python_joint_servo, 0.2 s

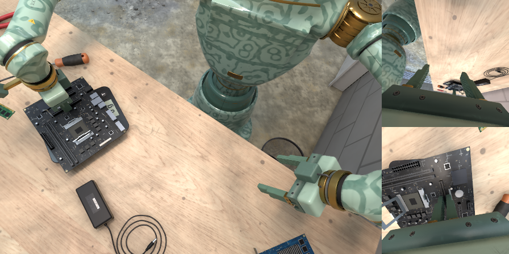R joints 112 60 -97 84 -123 114 -165, 547 -408 57, -1 -1 -100, -48 -88 2, 7. L joints 103 42 -77 82 -92 107 -99, 541 154 130, -19 -56 -81, 95 -32 0, 76. Torso joints 244. Camera 733 -18 642, -40 -8 -91, -35 93 8
right.servo_j([1.962, 1.042, -1.694, 1.468, -2.151, 1.996, -2.881])
right.gripper.move(0.007)
left.servo_j([1.795, 0.731, -1.344, 1.431, -1.611, 1.876, -1.729])
left.gripper.move(0.076)
torso.move(0.244)

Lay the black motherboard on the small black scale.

right.servo_j([1.958, 1.048, -1.691, 1.466, -2.150, 1.987, -2.883])
right.gripper.move(0.004)
left.servo_j([1.794, 0.732, -1.344, 1.432, -1.611, 1.876, -1.729])
